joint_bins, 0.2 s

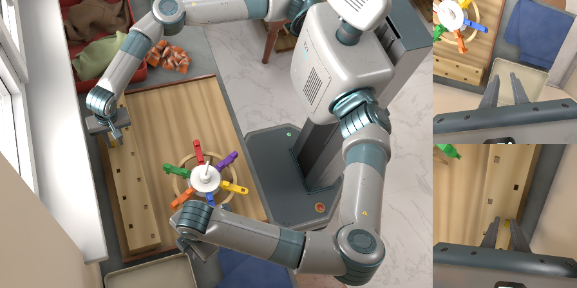R joints 91 10 -103 57 -82 80 -47, 751 -58 111, -1 0 -100, 100 7 -1, 28. L joints 123 54 -121 94 108 -85 60, 611 406 289, 0 0 -100, -43 90 0, 28. Torso joints 654. Base. Camera 717 677 1465, -20 -42 -89, -95 29 7

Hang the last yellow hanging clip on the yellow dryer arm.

124 127 127 123 126 124 128 55 128 128 128 128 128 128 128 55 128 128 128 128
